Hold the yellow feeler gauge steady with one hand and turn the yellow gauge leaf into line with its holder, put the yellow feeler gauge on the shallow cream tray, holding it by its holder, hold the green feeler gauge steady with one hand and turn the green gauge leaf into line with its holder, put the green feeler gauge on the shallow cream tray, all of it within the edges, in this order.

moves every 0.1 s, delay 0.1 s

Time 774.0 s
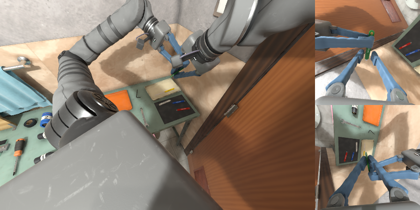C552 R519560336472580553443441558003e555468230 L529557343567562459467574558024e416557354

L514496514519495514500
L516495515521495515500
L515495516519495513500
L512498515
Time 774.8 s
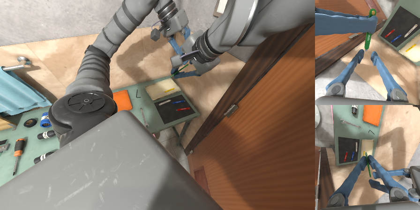C552 R519560336471580553443441557003e556468230 L536557351555582483450548572024e434556362

L487520509
L482524507
L474528503
L467530498
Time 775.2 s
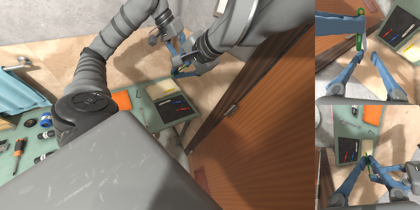C552 R519560336471580553443441557003e556468230 L532563354555582484450547573024e425557359

L462529491
L461525485
L461520479
L462515475
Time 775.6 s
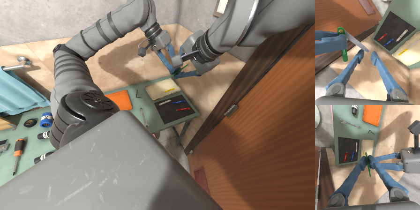C552 R519560336471580553443441557003e556468230 L520572351555582484450547573024e404540346

L463510470
L464504466
L468497463
L473490461
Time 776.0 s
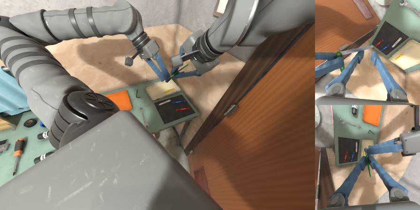C552 R519560336471580553443441557003e556468230 L510575344555582484450547573024e394525332

L480486463
L487484467
L493485474
L497488483
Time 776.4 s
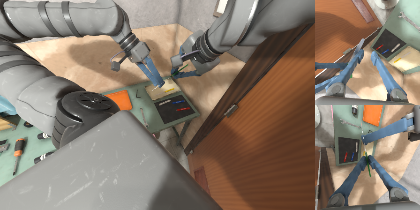C552 R519560336471580553443441557003e556468230 L503571332555582485450547573024e386517317

L497490493
L493489504
L494485517e500503502
L499478529
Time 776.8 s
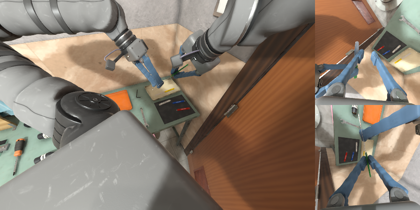C552 R519560336471580553443441557003e556468230 L501567329555582484450547573024e386516315

L511473535497501498500
L525472536492501494500
L535474531486502489500
L540478525483503485500e525545555
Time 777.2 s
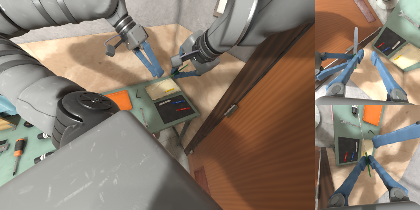C552 R519560336472580553443441557003e555468230 L505559339557580480452552571024e391520326

L537483519483503485500e524555550
L528489512487502488500e519549538
L520493506491501492500e514534524
L514496503494501495500e510522515
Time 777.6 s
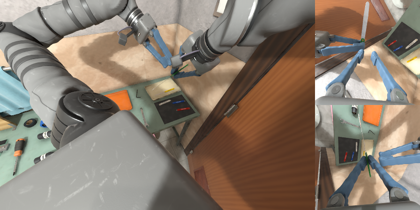C552 R519560336471580553443441557003e556468230 L515554345566566466463569562024e397534339

L511497502495501496500e508517511
L509498502496501496500e508515510
L509498502496501497500e507515509
L509498502496500496500e507515508
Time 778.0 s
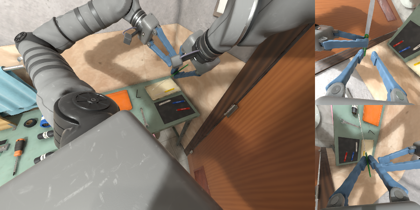C552 R519560336471580553443441557003e556468230 L519554346569562462466574559024e399538341

L509498502496500497500e507515508
L509498502496501497500e508514508
L513502497497501497500e509511509
L519509490497501497500
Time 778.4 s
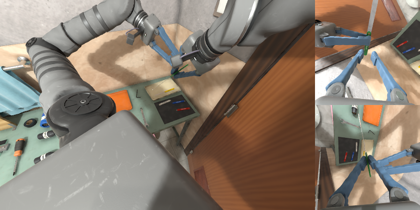C552 R519560336471580553443441557003e556468230 L521553346571558459469577555024e402543344

L521514486
L518514486
L512510490
L506506494
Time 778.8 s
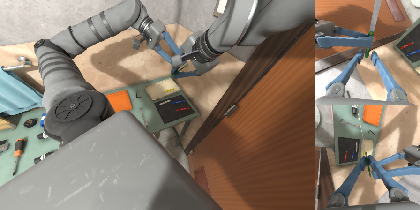C552 R519560336471580553443441557003e556468230 L527556343572555457472579554024e405545346

hold
hold
hold
L500500500500500500484
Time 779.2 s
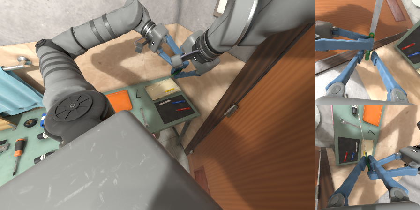C552 R519560336471580553443441557003e556468230 L528557341572555457472580554024e405545347

hold
hold
hold
hold
hold
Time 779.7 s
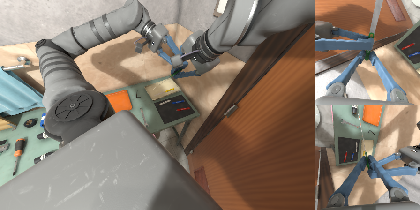C552 R519560336471580553443441557003e556468230 L528557341572555457472580554013e405545347

hold
hold
R500500500500500500518
hold
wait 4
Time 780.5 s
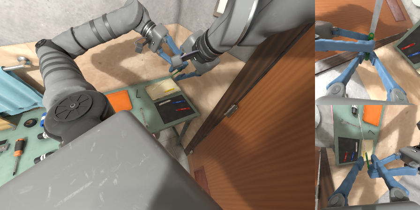C552 R519560336471580553443441557024e556468230 L528557341572555457472580554013e405545347

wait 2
L496511507
L493522516500500501500
L493536528503501503500
L495544538507501506500
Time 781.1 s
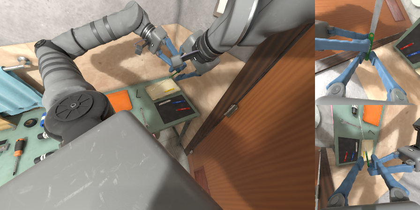C552 R519560336471580553443441557024e556468230 L527562345571555457471579554013e404545346

L498551545511502509500
L500554549513502511500
L501556551515502512500
L501556552515502512500
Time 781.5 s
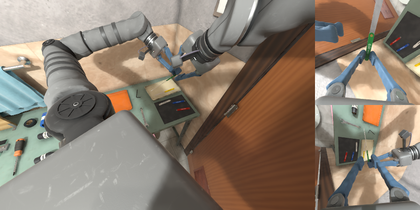C552 R519560336471580553443441557024e556468230 L527576357566565461467571562013e407546349

L501556552515502512500
L501556553515502512500
L501556553516502512500
L501555553516502512500
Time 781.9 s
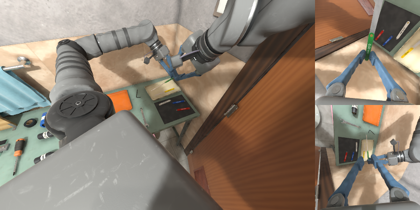C552 R519560336472580553443441557024e556468230 L527593373556577470461557573013e415548354

L501555553516502512500
L501555553516502512500e531508515
L502555553516502512500
L502554553516502512500
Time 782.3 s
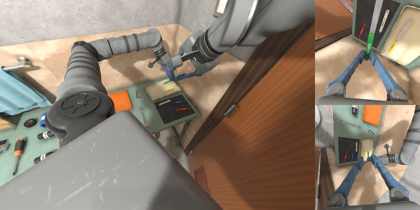C552 R519560336472580553443441557024e556468230 L528612391544588483457537582013e427552360

L501554553516502512500
L501554553516502512500
L501555553516502511500
L502554553515502511500
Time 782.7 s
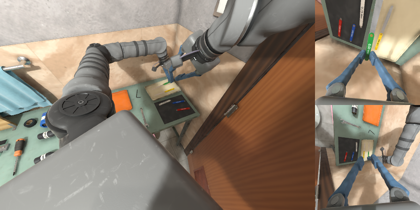C552 R519560336472580553443441557024e556468230 L529627405534594494456521588013e436555363

L502553548514502510500
L502551542513502509500
L501547529
L500541517506500504500
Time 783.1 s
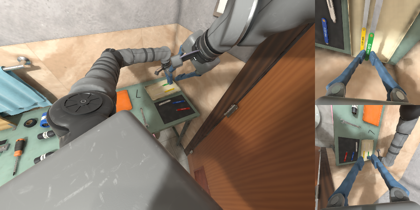C552 R519560336472580553443441557024e555468230 L529645421524597507458503591013e450563365

L500531508
L500521503
L501512501501500500500
L500506500e501499500
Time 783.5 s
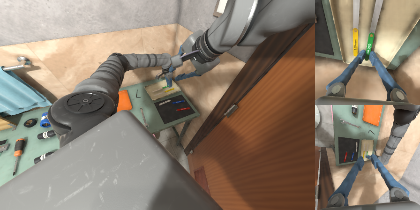C552 R519560336471580553443441557024e556468230 L530653422522597510457500590013e453567365

hold
L500501500
hold
hold
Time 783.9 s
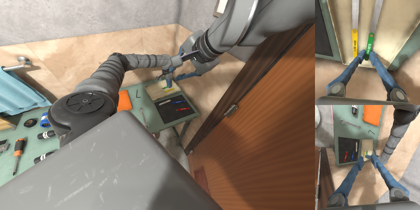C552 R519560336471580553443441557024e556468230 L530654423522597510458500591013e454566365

L500500500500500500510
L500500500500500500506
hold
hold
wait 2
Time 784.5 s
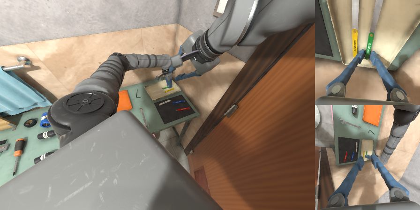C552 R519560336471580553443441557024e556468230 L530654423522597510458500591019e454566365

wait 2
L499490500
L498480498
L496470493
L494467486
L492465481
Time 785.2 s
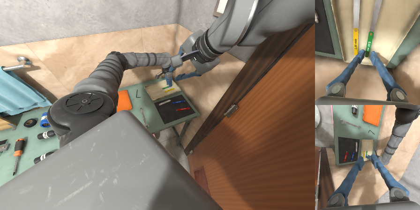C552 R519560336471580553443441557024e556468230 L529648421522597511458500591019e450563365

L491464478
L491463478
L491463478
L490463477
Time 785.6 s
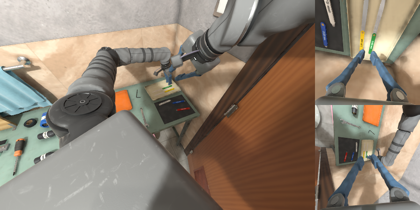C552 R519560336471580553443441557024e556468230 L526637415522597511457500590019e441558364

L491465478
L493475484
L496485491
hold
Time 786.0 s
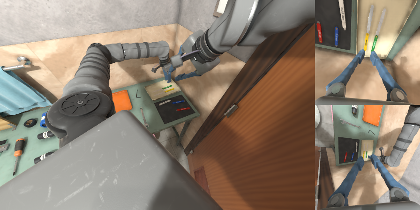C552 R519560336471580553443441557024e556468230 L523627409522597511457500590019e435554363

hold
hold
hold
hold
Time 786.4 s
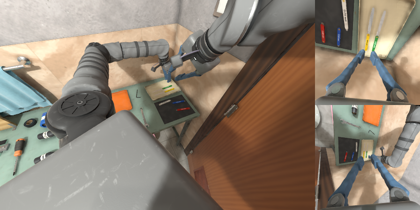C552 R519560336471580553443441557024e556468230 L523626409522597510458500591019e435554363

hold
hold
hold
hold
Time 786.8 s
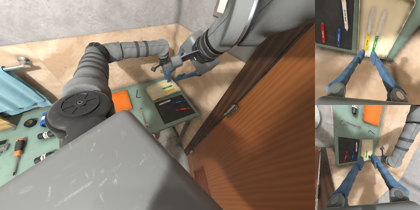C552 R519560336471580553443441557024e556468230 L523626409522597510458500591019e435554363

hold
hold
hold
hold
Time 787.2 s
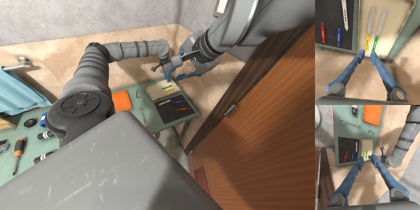C552 R519560336471580553443441557024e556468230 L523626409522597510458500591019e435554363

done
